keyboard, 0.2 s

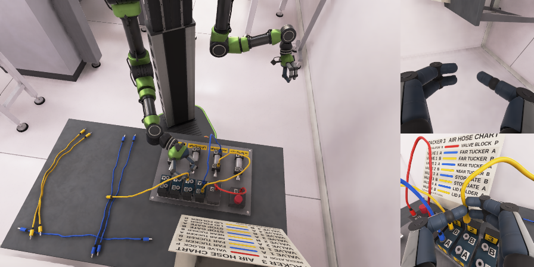R -31 882 313, 36 12 -93, -93 -7 -37, 0, tips 0 -9 126, 12 5 134, -12 9 131. L 496 874 842, 19 47 -86, 2 88 48, 31, tips 0 24 129, 12 -24 130, -12 -24 130. Base. Camera 1073, 2 86 51, 100 -2 0

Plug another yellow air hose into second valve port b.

R> d4 f17 s9 k1
